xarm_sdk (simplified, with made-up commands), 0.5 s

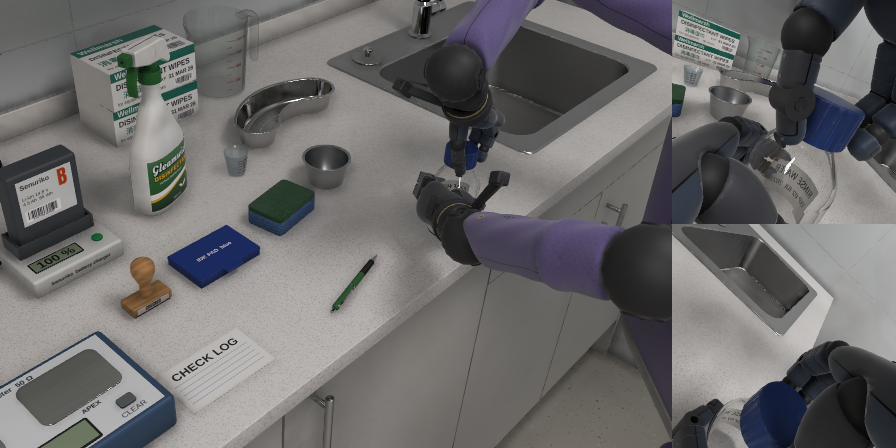R 412 -297 129, -1 -1 -100, -67 -74 1, 35, tips 9 14 105, 26 65 106, 7 65 106. L 413 -300 59, -56 -68 -47, -78 63 1, 58, tips 16 -7 106, 26 -81 107, 7 -81 107. Camera 668 676 735, -6 -80 -60, -100 4 5
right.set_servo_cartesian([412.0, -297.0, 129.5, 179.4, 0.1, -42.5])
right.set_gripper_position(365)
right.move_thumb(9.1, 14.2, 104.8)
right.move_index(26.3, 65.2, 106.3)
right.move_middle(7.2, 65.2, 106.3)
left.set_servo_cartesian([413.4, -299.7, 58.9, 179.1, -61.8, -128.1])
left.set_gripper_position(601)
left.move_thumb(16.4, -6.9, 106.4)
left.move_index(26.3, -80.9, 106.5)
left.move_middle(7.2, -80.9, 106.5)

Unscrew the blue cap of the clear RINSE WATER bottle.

right.set_servo_cartesian([412.4, -298.8, 129.0, 179.3, -0.1, -42.8])
right.set_gripper_position(547)
right.move_thumb(8.6, 3.5, 104.1)
right.move_index(26.3, 75.4, 106.3)
right.move_middle(7.2, 75.4, 106.3)
left.set_servo_cartesian([413.5, -299.2, 58.8, 179.5, -61.9, -128.5])
left.set_gripper_position(449)
left.move_thumb(16.5, -52.7, 93.6)
left.move_index(26.3, -44.8, 97.9)
left.move_middle(8.2, -61.0, 104.7)
